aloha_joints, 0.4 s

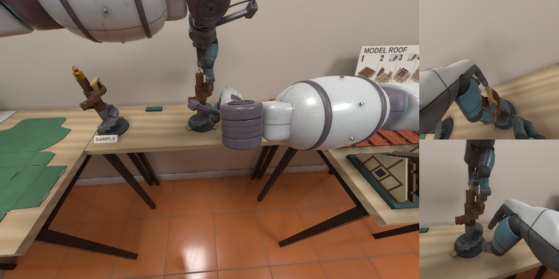R joints 123 45 -94 138 -159 96 -53, 680 -55 113, 51 28 -81, 81 -47 34, 22, tips 21 28 153, 23 88 155, 9 54 93. L joints 142 28 -92 106 68 -88 89, 767 -32 208, 2 -4 -100, -98 -17 -1, 38, tips 21 -18 144, 22 -98 145, 9 -54 85. Torso joints 284. Base. Camera 256 -5 433, 68 -4 -73, -6 -100 0
[2.479, 0.483, -1.612, 1.852, 1.178, -1.534, 1.560, 0.32, 0.021, -0.018, 0.144, 0.022, -0.098, 0.145, 0.009, -0.054, 0.085, 2.139, 0.782, -1.639, 2.417, -2.782, 1.671, -0.921, 0.19, 0.021, 0.028, 0.153, 0.023, 0.088, 0.155, 0.009, 0.054, 0.093, 0.284, 0.000, 0.000, 0.000]

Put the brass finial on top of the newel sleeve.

[2.497, 0.478, -1.588, 1.835, 1.204, -1.554, 1.538, 0.32, 0.022, -0.017, 0.144, 0.022, -0.098, 0.146, 0.009, -0.054, 0.092, 2.139, 0.782, -1.639, 2.417, -2.782, 1.670, -0.921, 0.19, 0.021, 0.029, 0.153, 0.022, 0.088, 0.154, 0.009, 0.054, 0.093, 0.284, 0.000, 0.000, 0.000]
